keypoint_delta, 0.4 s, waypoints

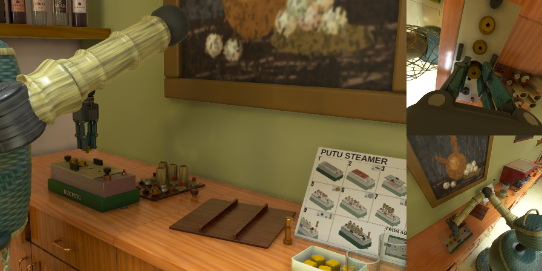R -424 338 1605, 0 100 0, 67 1 74, 25. Base. Camera 536, 0 19 98, 100 -1 0

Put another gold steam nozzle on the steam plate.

R501512500502500504495500497 B500500500
